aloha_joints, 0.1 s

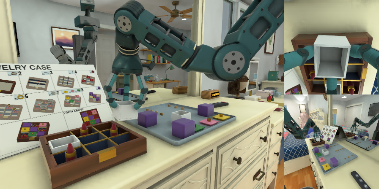R joints -54 30 93 -44 -108 -112, 417 333 136, 7 6 -100, -84 54 -3, 60, tips 0 -38 152, 34 20 153, -33 19 152. Torso joints 845. Base. Camera -12 586 238, 79 -59 -15, -60 -80 -2
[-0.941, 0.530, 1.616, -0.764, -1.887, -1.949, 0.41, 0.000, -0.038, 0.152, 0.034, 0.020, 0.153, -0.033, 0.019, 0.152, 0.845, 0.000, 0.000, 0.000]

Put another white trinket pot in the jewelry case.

[-1.043, 0.646, 1.398, -0.758, -1.857, -1.866, 0.31, 0.000, -0.031, 0.151, 0.025, 0.014, 0.151, -0.026, 0.015, 0.150, 0.845, 0.000, 0.000, 0.000]
